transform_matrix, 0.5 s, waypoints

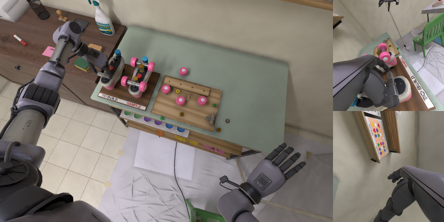R 444 -255 299, 75 -49 -44, 58 16 80, 96, tips 15 -12 123, 26 105 124, 5 106 125, -16 106 122, -40 102 103. L 435 558 156, -5 -3 -100, -36 93 -1, 43, tips 14 -6 124, 24 -84 125, 5 -45 63, -12 -42 56, -28 -40 51. Base. Head 33 69. Camera 207 30 869, 30 20 -93, 54 -84 0
right matrix: 0.321 0.575 0.752 0.444 0.858 0.159 -0.488 -0.255 -0.401 0.802 -0.443 0.299; gripper: 0.096; thumb: 0.015 -0.012 0.123; index: 0.026 0.105 0.124; middle: 0.005 0.106 0.125; ring: -0.016 0.106 0.122; little: -0.040 0.102 0.103
left matrix: -0.932 -0.358 -0.054 0.435 -0.357 0.934 -0.033 0.558 0.062 -0.011 -0.998 0.156; gripper: 0.043; thumb: 0.014 -0.006 0.124; index: 0.024 -0.084 0.125; middle: 0.005 -0.045 0.063; ring: -0.012 -0.042 0.056; little: -0.028 -0.040 0.051
base: 0.000 0.000 0.000
head: 0.575 1.201

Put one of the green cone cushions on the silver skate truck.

left gripper: 0.057; thumb: 0.015 0.002 0.124; index: 0.025 -0.095 0.125; middle: 0.005 -0.044 0.070; ring: -0.012 -0.040 0.064; little: -0.027 -0.038 0.057
head: 0.572 1.200
